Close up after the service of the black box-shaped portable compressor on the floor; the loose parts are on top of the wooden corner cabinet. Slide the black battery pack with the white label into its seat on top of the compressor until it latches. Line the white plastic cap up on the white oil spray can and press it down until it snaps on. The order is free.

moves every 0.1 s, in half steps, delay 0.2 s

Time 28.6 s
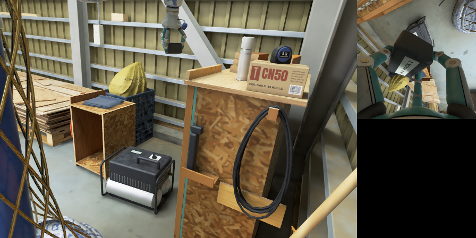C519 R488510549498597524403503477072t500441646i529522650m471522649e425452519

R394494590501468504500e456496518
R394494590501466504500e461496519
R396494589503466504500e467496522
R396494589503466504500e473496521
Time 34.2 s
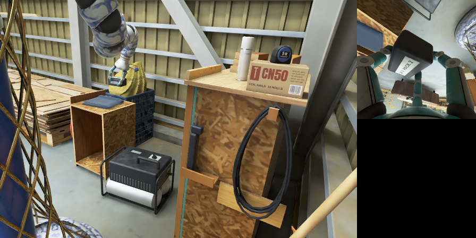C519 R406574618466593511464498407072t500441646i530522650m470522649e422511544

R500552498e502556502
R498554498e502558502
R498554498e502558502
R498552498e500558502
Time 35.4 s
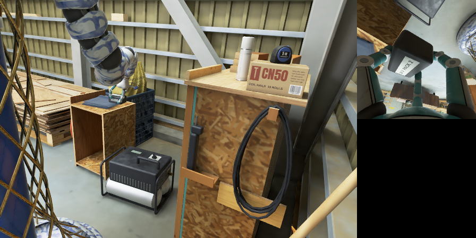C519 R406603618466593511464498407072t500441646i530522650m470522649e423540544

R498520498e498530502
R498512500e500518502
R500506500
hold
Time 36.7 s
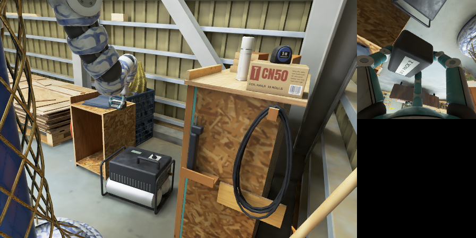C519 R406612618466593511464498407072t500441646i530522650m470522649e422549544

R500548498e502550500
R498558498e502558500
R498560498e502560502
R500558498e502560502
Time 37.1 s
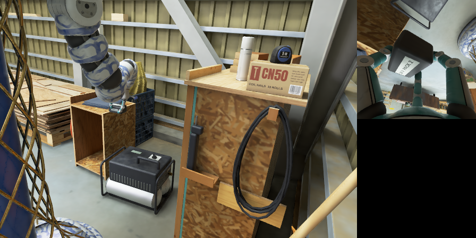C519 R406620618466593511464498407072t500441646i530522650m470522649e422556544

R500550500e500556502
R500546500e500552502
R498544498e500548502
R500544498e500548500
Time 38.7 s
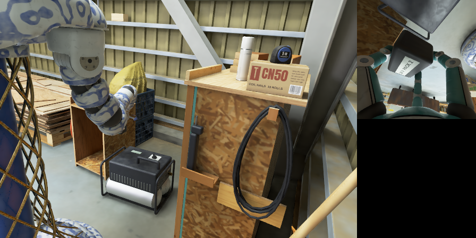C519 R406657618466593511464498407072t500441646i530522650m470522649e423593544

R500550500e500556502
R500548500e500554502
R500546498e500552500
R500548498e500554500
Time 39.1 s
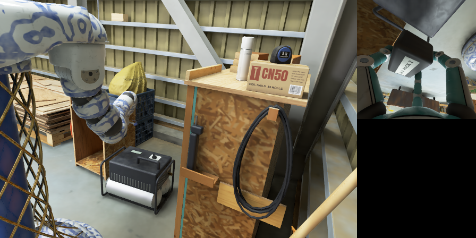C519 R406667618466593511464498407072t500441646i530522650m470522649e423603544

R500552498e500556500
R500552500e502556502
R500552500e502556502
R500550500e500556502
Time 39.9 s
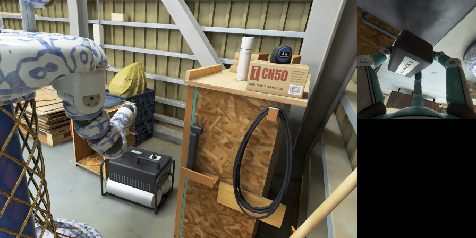C519 R406685618466593511464498407072t500441646i530522650m470522649e423621544

hold
hold
hold
hold
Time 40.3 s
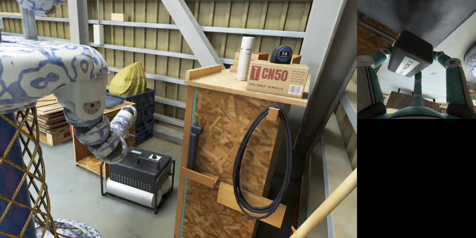C519 R406689618466593511464498407072t500441646i530522650m470522649e422626544

R500508500
R500522500
R503546504
R503562506502500502500
R503566506
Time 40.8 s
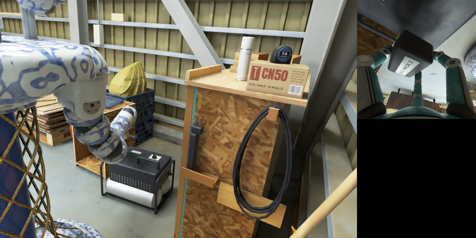C519 R406691618466593511464498407072t500441646i530522650m470522649e423627544

R503558504
R502542502502502502500
R500528502
R498514500
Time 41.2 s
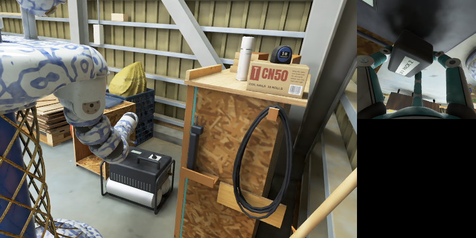C519 R406702619465593511465498406072t500441646i530522650m470522649e427632545

hold
hold
R508502499
R514504498
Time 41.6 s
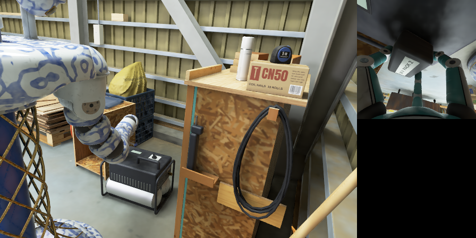C519 R406706619464593512464498407072t500442646i530522650m470522649e428634545

R523504494
R529504489
R530502487e520500497
R530502485498500500500e519500495
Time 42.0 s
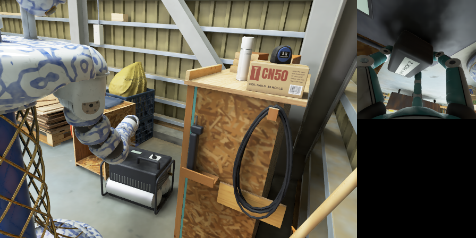C519 R409706619464593512464499407072t500442646i529522650m470522649e429635544

R532504484e521500494
R532504484e521500494
R530504487e519500491
R526502487
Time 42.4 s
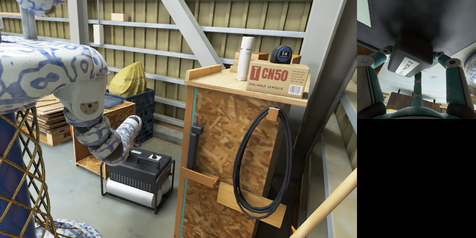C519 R414706617464593512464498407072t500442646i529522650m470522649e431635543

R518502489
R509502492
R498502498
R490502502
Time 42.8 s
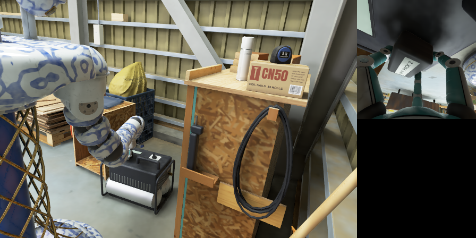C519 R418706615464593512464498407072t500442646i529522650m470522649e433634541

R483502505
R479502506500500500500
R480502503
hold
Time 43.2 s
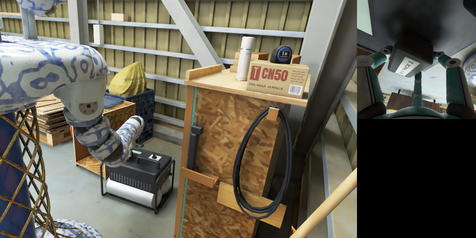C519 R417706616465593512464498407072t500442646i529522650m470523649e433634542

R490502500
hold
hold
hold
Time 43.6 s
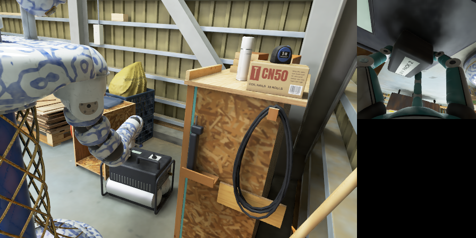C519 R416706616465593512464498407072t500442646i529522650m470522649e433634542

R487498498
R481496497
R470494501
R465494506
R459494511
R462494513
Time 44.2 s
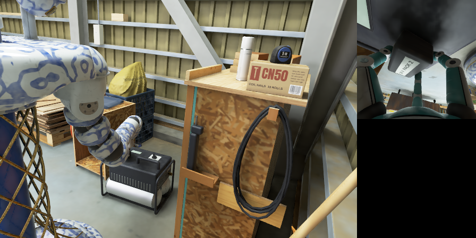C519 R413706616465593512464498407072t500442646i529522650m470522649e431634542

R470498511
R479500508
R487502504
hold
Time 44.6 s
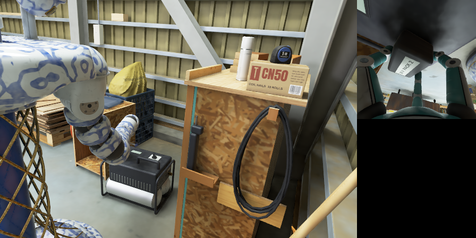C519 R407706618465593511464498407073t500442646i530522650m470523649e430633544

hold
hold
R504500497
R511500496
R521502492
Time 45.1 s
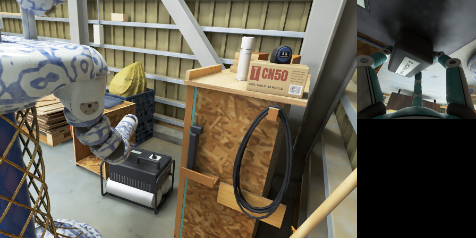C519 R406706618465593512464498407072t500442646i529522650m470523649e430633544

R527500489
R529500489
R530502489
R530502489
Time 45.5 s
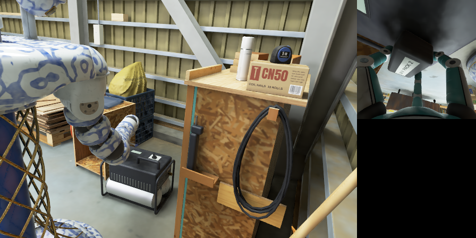C519 R408706618464593512464498407072t500442646i529522650m470523649e430633543

R530502487
R528500487
R528502487
R524502488
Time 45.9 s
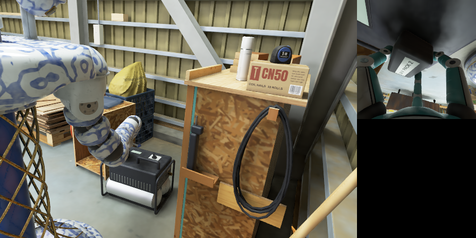C519 R413706616464593512464498407072t500442646i529522650m470522649e431634542

R519502491
R517500493
hold
R504502499
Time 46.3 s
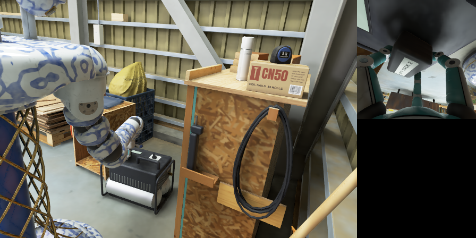C519 R416706614464593512465498407072t500441646i528522650m469522649e432635541

R496502503
R489500504
R485500507
R485502505
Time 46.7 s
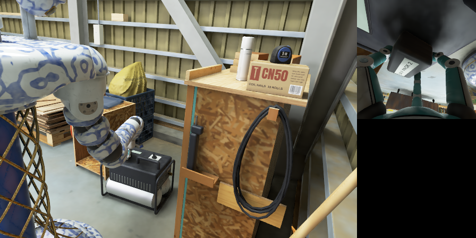C519 R417706614464593512465498406073t500441646i527522649m468522649e432635541

hold
R488502502
R486502502
hold
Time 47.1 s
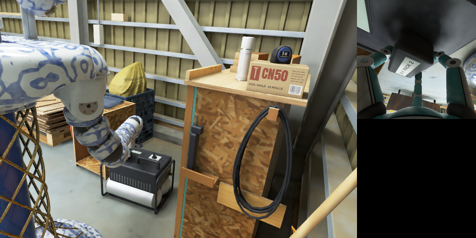C519 R416706615465593512463498407073t500442645i530523650m471523649e432634541

R490502502
hold
R490502502
Rt500487499i516509500m484509500
Rt500483497i519511500m483510500
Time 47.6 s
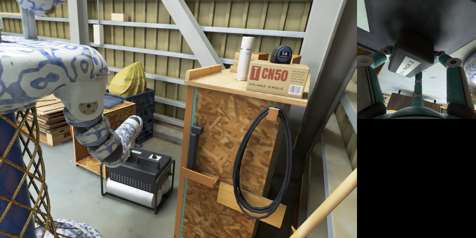C519 R416706615465593512463498407072t500442645i531522650m472523649e432634541

Rt500479496i519511500m482511500
R498502500t500490499i512506497m490505498
Rt500498502i511503496m499499499
Ri509501496m503496500
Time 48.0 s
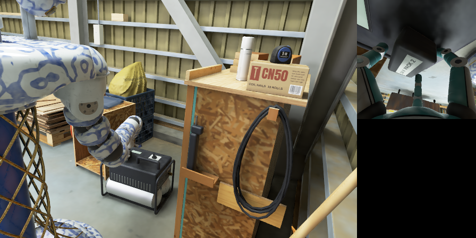C519 R414706615465593512464498407105t500426643i544530650m456532649e431634542

Rt500502502i507498497m504497500
Rt500502501i502495499m503498500
R500500498t500503500i497493502
Rt500502500i494494504
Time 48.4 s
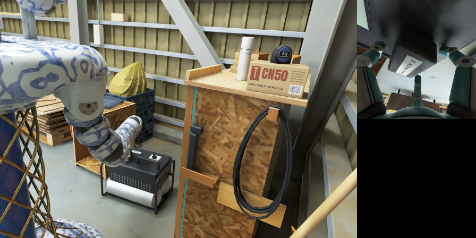C519 R414706615465593512464498407110t500424645i550532646m455530648e432634542

Ri492497504
Ri491500504
Ri490502503
Ri493505502
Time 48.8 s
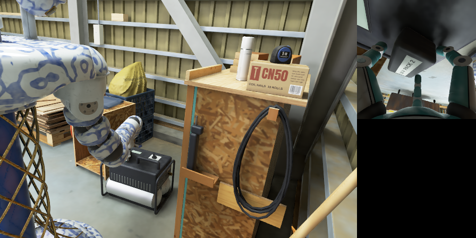C519 R415706615465593512464498407104t500426645i546527649m457530648e432634542

R498500498t500506501i520507495m485504498
R500490498t500493501i537516492m474510498
R500478498t500491501i543518489m475511498
R502456500i537515488
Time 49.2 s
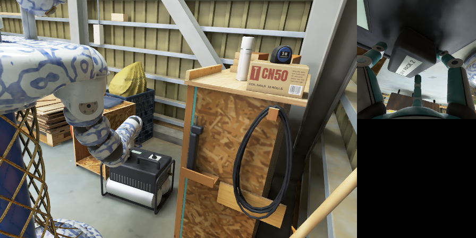C519 R415706615465593512464498407102t500428646i539530651m454530648e432634542

R504432499t500496500i515504495
R511408496i495496503m498501500
R519398493i488494507
R525398492t500501500i490495505e488460510
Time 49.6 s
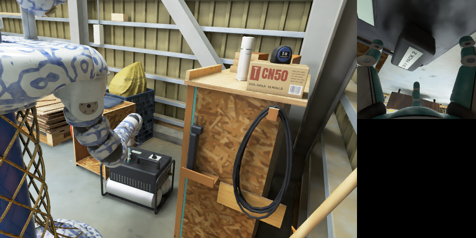C519 R415701615465593512464498407142t500419647i582547640m430541646e430631541

R525408490t500501500i495498503e495464515
R519426493i497499501e498470513
R513450494e506476509
Re507486507
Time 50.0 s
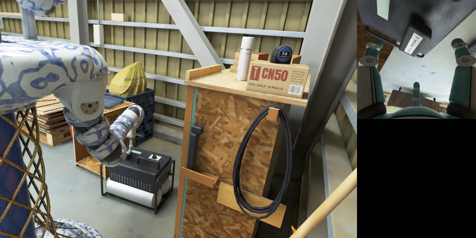C519 R419683614464593513463499407142t500418647i573541646m428541646e427624542

R502490498
R500496498
hold
hold
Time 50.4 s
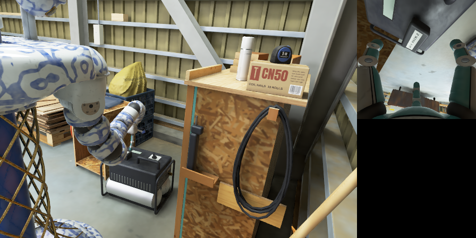C519 R421677613465593512464499407142t500418647i571541647m428541646e427621542

hold
hold
R502500500
hold
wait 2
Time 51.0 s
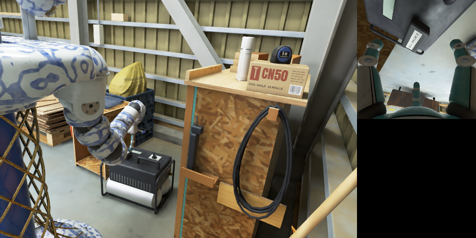C519 R421677613465593512464498407142t500418647i571541646m428541646e427621543

hold
hold
hold
hold
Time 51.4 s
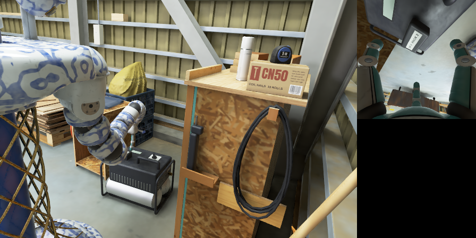C519 R421677613465593512464498407142t500418647i571541646m428541646e428621543

hold
hold
hold
hold
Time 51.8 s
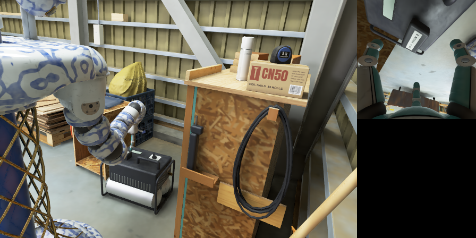C519 R421677613465593512464498407142t500418647i571541646m428541646e428621543

done
